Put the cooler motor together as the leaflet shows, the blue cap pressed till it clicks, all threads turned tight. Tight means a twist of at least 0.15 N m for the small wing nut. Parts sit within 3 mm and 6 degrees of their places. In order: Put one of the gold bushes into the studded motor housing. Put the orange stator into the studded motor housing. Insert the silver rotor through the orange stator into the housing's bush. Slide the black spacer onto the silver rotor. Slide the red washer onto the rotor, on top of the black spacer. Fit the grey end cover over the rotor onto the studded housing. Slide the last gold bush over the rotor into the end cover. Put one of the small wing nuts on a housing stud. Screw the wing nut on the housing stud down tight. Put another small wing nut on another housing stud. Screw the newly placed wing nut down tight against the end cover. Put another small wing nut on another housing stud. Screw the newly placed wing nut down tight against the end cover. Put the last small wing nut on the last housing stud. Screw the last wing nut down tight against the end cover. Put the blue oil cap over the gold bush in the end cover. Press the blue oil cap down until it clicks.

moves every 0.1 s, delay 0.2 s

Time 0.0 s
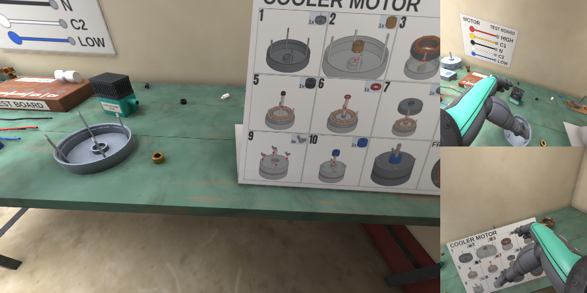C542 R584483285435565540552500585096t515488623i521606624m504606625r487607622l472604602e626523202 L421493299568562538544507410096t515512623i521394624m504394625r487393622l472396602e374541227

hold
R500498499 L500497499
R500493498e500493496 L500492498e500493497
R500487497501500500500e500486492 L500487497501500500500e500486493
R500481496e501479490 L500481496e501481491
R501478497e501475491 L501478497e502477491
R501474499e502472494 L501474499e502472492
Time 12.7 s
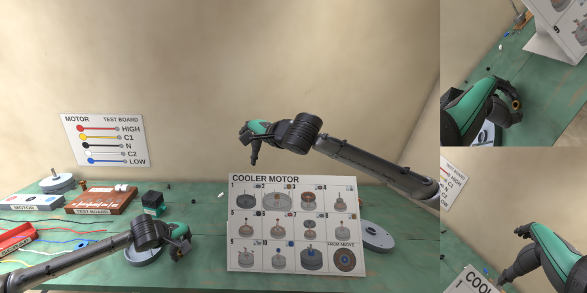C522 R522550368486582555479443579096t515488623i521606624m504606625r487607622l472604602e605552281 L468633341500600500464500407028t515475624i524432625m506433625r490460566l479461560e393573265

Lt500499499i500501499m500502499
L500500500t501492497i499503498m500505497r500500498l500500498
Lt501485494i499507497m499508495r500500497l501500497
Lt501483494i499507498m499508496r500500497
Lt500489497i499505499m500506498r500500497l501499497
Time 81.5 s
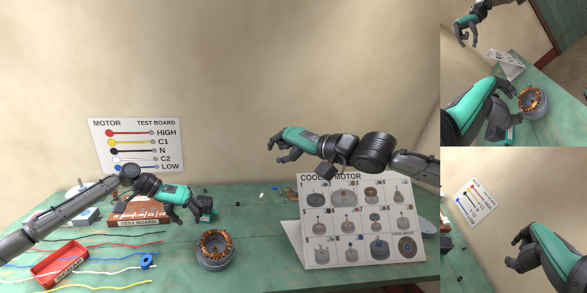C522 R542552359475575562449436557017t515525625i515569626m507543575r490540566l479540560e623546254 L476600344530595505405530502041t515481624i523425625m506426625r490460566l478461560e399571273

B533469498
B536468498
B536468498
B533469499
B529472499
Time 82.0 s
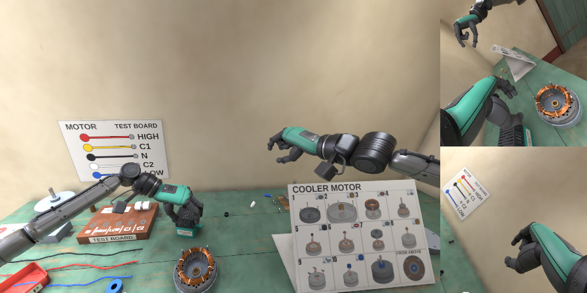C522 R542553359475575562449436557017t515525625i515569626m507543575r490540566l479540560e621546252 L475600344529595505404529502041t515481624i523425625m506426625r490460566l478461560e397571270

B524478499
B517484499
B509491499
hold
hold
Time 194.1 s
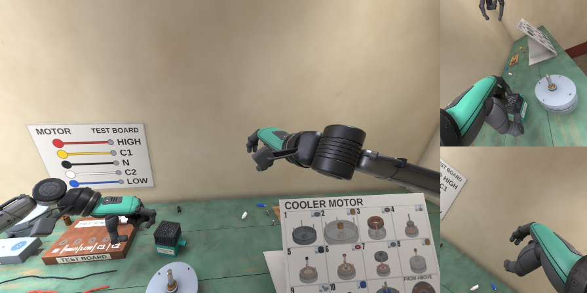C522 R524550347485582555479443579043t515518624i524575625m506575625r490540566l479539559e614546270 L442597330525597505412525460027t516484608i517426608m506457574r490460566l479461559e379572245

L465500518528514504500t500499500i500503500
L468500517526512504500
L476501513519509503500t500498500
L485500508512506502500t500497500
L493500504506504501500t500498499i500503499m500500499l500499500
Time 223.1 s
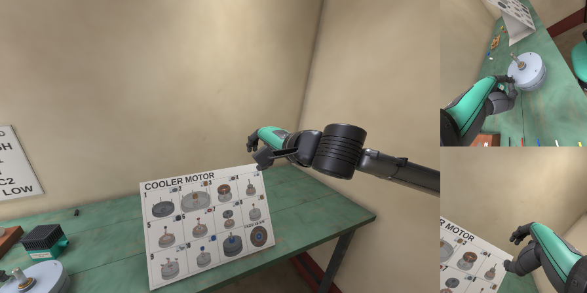C522 R524550347485582555479443579043t515518624i524575625m506575625r490540566l479539559e615546270 L348617307500600500423500436000t533422594i531392622m505460564r490462558l478462554e371555225

Li500498499
hold
L502500502
L511499510
L519500517
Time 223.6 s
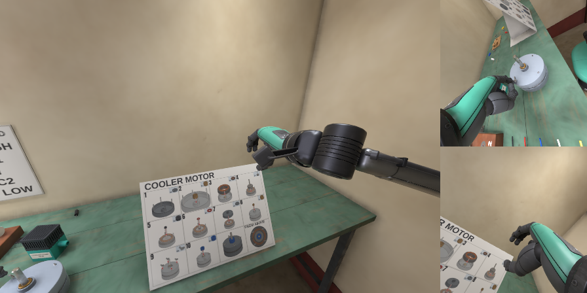C522 R524550347485582555479443579043t515518624i524575625m506575625r490540566l479539559e614546270 L348614307500600500423500436000t533422594i529391622m505460564r490462558l478462554e371554225

L515507513
L506512504
L504509495
L506503489
L503500485
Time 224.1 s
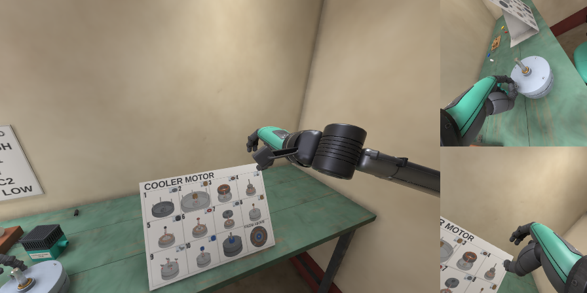C522 R524550347485582555479443579043t515518624i524575625m506575625r490540566l479539559e614546270 L354618312500600500423499436000t533422594i529391622m505460564r490462558l478462554e371557227

L498499484
L491499487i502501500
L485500493
L484501501i501504501
L486499506
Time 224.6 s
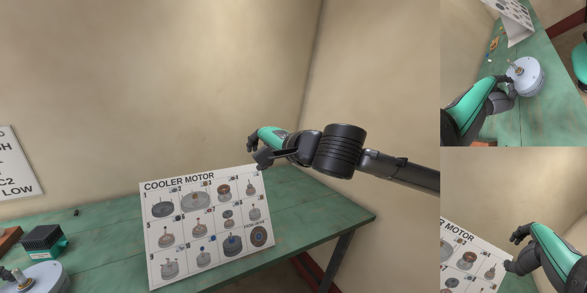C522 R524550347485582555479443579043t515518624i524575625m506575625r490540566l479539559e614546270 L352618305499600500424499436000t533422594i529387620m505460564r490462558l478462554e370549222

L491493506
L498487504i497503502
L510490511i497503501
L519497518i498500500
L516507514i500498500
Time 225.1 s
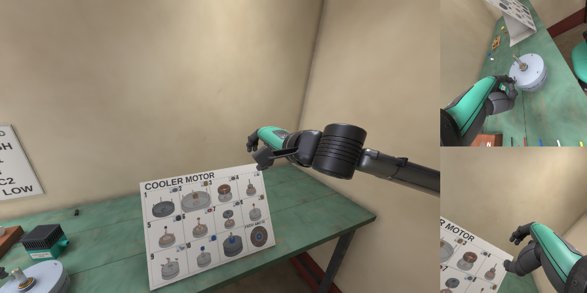C522 R524550347485582555479443579043t515518624i524575625m506575625r490540566l479539559e615546270 L348615308500600500423500436000t533422594i530392622m505460564r490462558l478462554e371555225

L506512504i500497499
L504509494
L506503488
L503499485
L498499484
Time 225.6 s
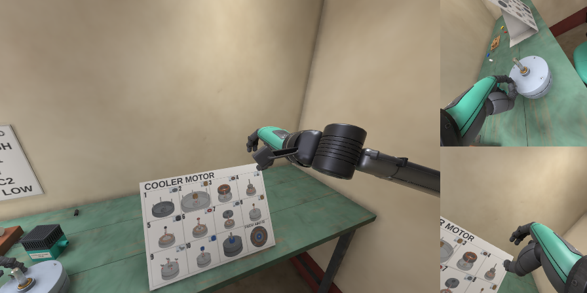C522 R524550347485582555479443579043t515518624i524575625m506575625r490540566l479539559e615546270 L354618311500600500423499436000t533422594i528390621m505460564r490462558l478462554e371556226

L491500488i502501501
L485500493
L484500501i501504502
L485499506
L491493506i498507503
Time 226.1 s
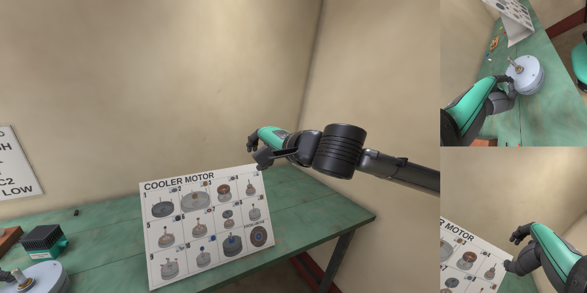C522 R524550347485582555479443579043t515518624i524575625m506575625r490540566l479539559e614546270 L350618305500600500423500436000t533422594i530385620m505460564r490462558l478462554e370551222

L499488504i497505502
L510490510
L519497518i498500500
L515506514i499498499
L506512504i500498499
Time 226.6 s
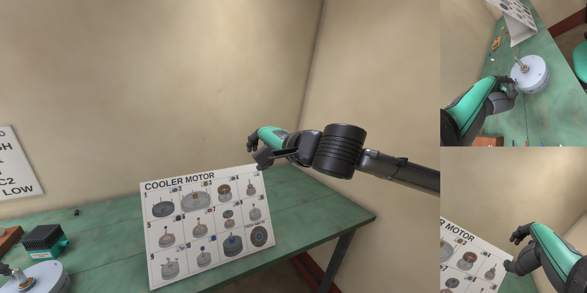C522 R524550347485582555479443579043t515518624i524575625m506575625r490540566l479539559e614546270 L351615310500600500423500436000t533422594i529392622m505460564r490462558l478462554e371555226

L504509495
L506503488
L503499485
L498499484
L491500488
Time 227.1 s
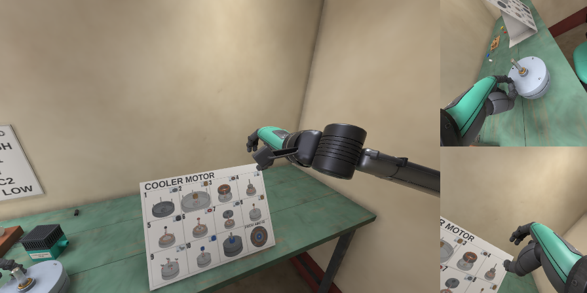C522 R524550347485582555479443579043t515518624i524575625m506575625r490540566l479539559e615546270 L355618309499600500424499436000t533422594i528389621m505460564r490462558l478462554e371555224

L485500493i501503501
L484500501
L486499506i500505502
L492493506i498505502
L497488503
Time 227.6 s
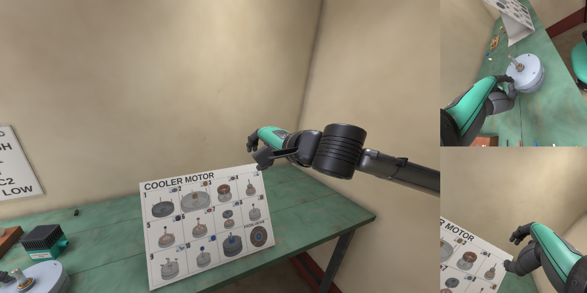C522 R524550347485582555479443579043t515518624i524575625m506575625r490540566l479539559e614546270 L349618306500600500423500436000t533422594i531388620m505460564r490462558l478462554e370553223

L499490501
L500495500i499499500
Li500498499
hold
L502500502
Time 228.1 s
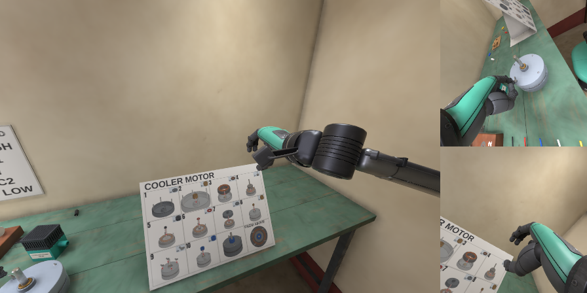C522 R524550347485582555479443579043t515518624i524575625m506575625r490540566l479539559e614546270 L348614307500600500423500436000t533422594i529392622m505460564r490462558l478462554e371555225

L511500510i500499500
L519501517
L514507513
L506512504
L504509495
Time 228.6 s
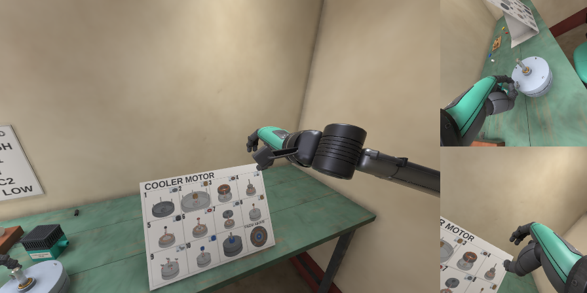C522 R524550347485582555479443579043t515518624i524575625m506575625r490540566l479539559e614546270 L353615312500600500423500436000t533422594i529390621m505460564r490462558l478462554e371557226

L506504489
L503500485
L498499484
L491499488
L486500493i501503501
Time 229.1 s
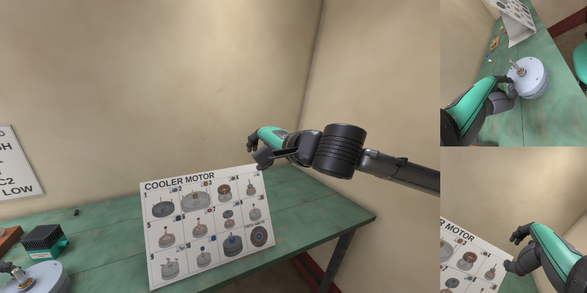C522 R524550347485582555479443579043t515518624i524575625m506575625r490540566l479539559e614546270 L355618308499600500424500435000t533422594i528388621m505460564r490462558l478462554e370553223

L484500500i501504501
L485499506i500505502
L491493506i499506502
L498488505i497505502
L510490511
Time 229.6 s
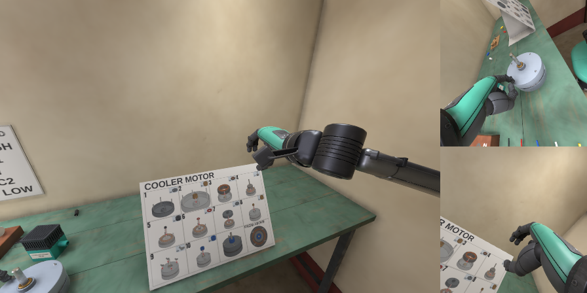C522 R524550347485582555479443579043t515518624i524575625m506575625r490540566l479539559e614546270 L348618307500600500423500436000t533422594i532390621m505460564r490462558l478462554e371556225

L520497517i498499500
L515506513i500497499
L506512504e501502501
L504510495
L505503489
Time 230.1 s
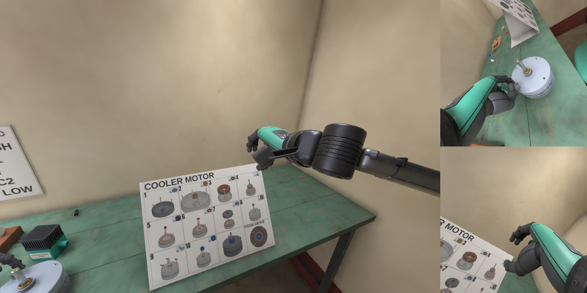C522 R524550347485582555479443579043t515518624i524575625m506575625r490540566l479539559e614546270 L353617312500600500423499436000t533422594i529391622m505460564r490462558l478462554e371558227

L503499485
L498499484
L491500487
L486500493i501503501
L484500501
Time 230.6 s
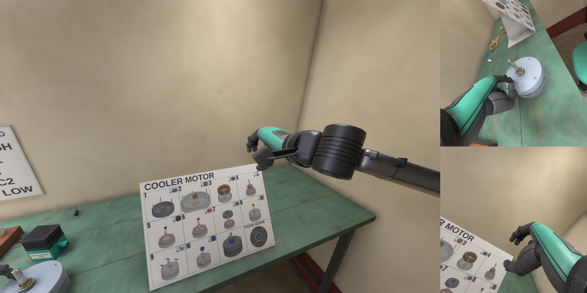C522 R524550347485582555479443579043t515518624i524575625m506575625r490540566l479539559e614546270 L354618306499600500424499436000t533422594i528387620m505460564r490462558l478462554e370551222

L485498506i500505502
L491493505i498505502
L499488505i497504502
L511490511
L519497518i498499500
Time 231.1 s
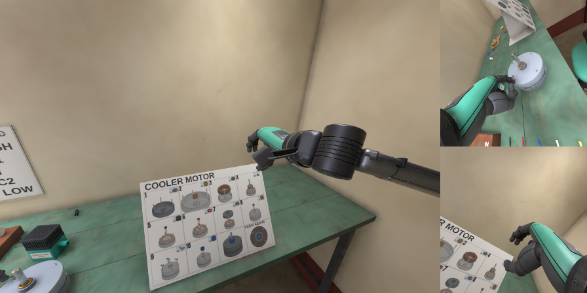C522 R524550347485582555479443579043t515518624i524575625m506575625r490540566l479539559e615546270 L348617307500600500423500436000t533422594i531392622m505460564r490462558l478462554e371556226

L515507514i500498499
L506512504
L504509494
L506503488
L503499485
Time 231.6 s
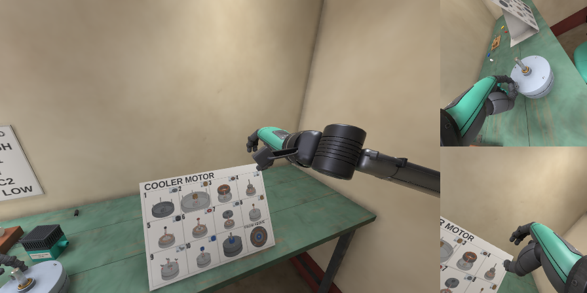C522 R524550347485582555479443579043t515518624i524575625m506575625r490540566l479539559e614546270 L354618312500600500423499436000t533422594i529391621m505460564r490462558l478462554e371559227

L498499484
L491500488
L486500493
L484500500i501504502
L485499506
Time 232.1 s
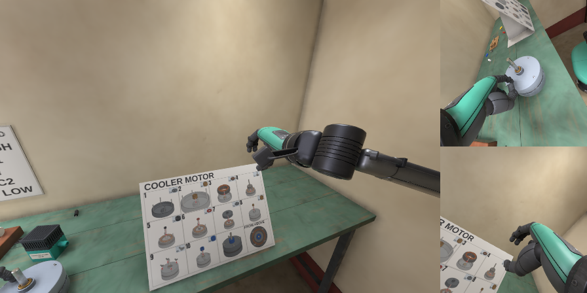C522 R524550347485582555479443579043t515518624i524575625m506575625r490540566l479539559e614546270 L352618306500600500423500436000t533422594i529387620m505460564r490462558l478462554e370551222

L491493506i498506502
L497488503
L499490501i497502501
Li499499500
L501499500i500498499
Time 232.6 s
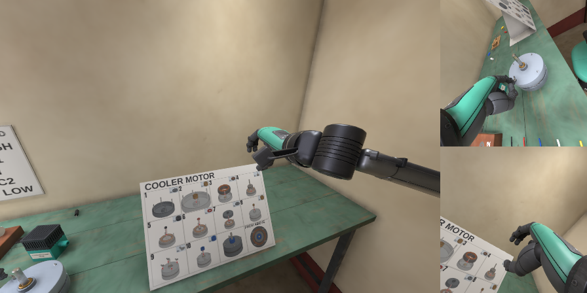C522 R524550347485582555479443579043t515518624i524575625m506575625r490540566l479539559e615546270 L348615307500600500423500436000t533422594i529393622m505460564r490462558l478462554e371557225

Li500498499
L502500501
L511500510i500499500
L519501518
L515507514
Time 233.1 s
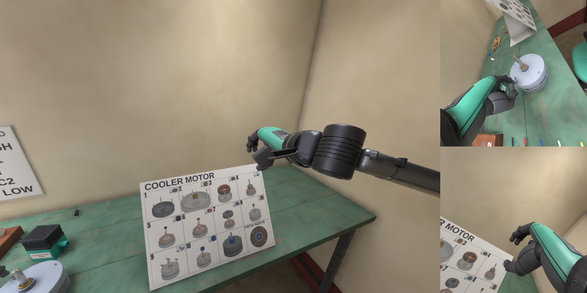C522 R524550347485582555479443579043t515518624i524575625m506575625r490540566l479539559e614546270 L349615308500600500423499436000t533422594i529391621m505460564r490462558l478462554e371556225

L506512504
L504509494
L505503488
L502499485
L498499485
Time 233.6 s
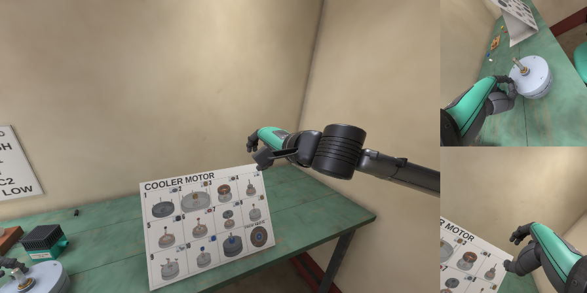C522 R524550347485582555479443579043t515518624i524575625m506575625r490540566l479539559e615546270 L354619311500600500423500436000t533422594i528390621m505460564r490462558l478462554e371558226

L491499488
L486500492
L484500500i501504501
L486499506i500505502
L491493506i499506502
